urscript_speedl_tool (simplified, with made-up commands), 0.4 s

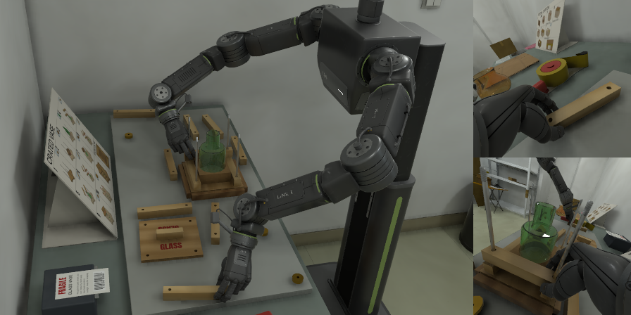R -96 861 1395, 43 90 2, 20 -8 -98, 21, tips 12 22 104, 20 55 105, 5 55 105, -8 36 47, -18 35 43. L 7 909 873, -36 93 -2, -6 0 100, 22, tips 12 -21 105, 20 -56 106, 5 -56 106, -9 -34 56, -18 -32 50. Base. Camera 1788, 3 53 85, 100 -5 0

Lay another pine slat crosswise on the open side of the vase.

right: speedl(in_tool([0.000, 0.000, 0.000, 0.00, 0.00, 0.00]), a=5)
right: rq_move(143)
right: set_thumb([0.000, -0.015, 0.000])
right: set_index([0.000, 0.019, 0.000])
right: set_middle([0.000, 0.019, 0.000])
right: set_ring([0.000, -0.003, 0.009])
right: set_little([-0.001, -0.003, 0.007])
left: speedl(in_tool([0.000, 0.000, 0.000, 0.00, 0.00, 0.00]), a=5)
left: rq_move(241)
left: set_thumb([0.001, -0.016, -0.004])
left: set_index([-0.001, 0.010, -0.003])
left: set_middle([0.000, 0.009, -0.004])
left: set_ring([0.000, 0.000, 0.000])
left: set_little([0.000, 0.000, 0.000])
set_base([0.000, 0.000, 0.000])
